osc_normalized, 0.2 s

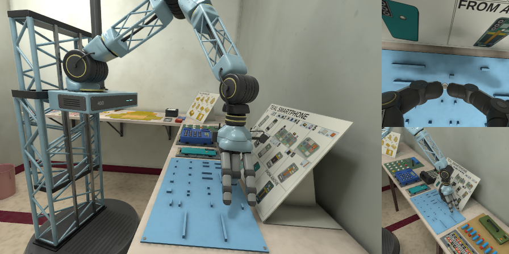R 738 -165 38, 1 -3 -100, 26 -96 3, 5, tips 0 -16 158, 30 116 163, 0 12 160, -30 116 164. Camera 740 -684 314, -25 94 -22, 96 27 6

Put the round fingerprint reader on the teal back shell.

[-0.117, 0.259, 0.021, 0.001, -0.004, 0.179, 0.97, 0.000, 0.000, 0.000, 0.000, 0.000, 0.000, 0.000, 0.000, 0.000, 0.000, 0.000, 0.000]
